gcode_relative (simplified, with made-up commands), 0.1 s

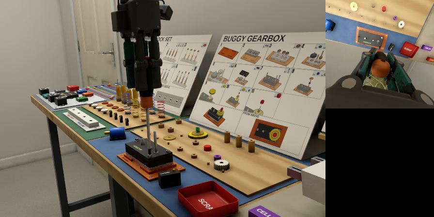R 671 -107 197, 0 0 -100, -37 -93 0, 30. Camera 213 -556 291, 73 64 -24, 65 -76 -6

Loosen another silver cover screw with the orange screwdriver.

G91 G1 X0.0 Y0.0 Z0.0 A0.0 B0.0 C11.3 S21.1
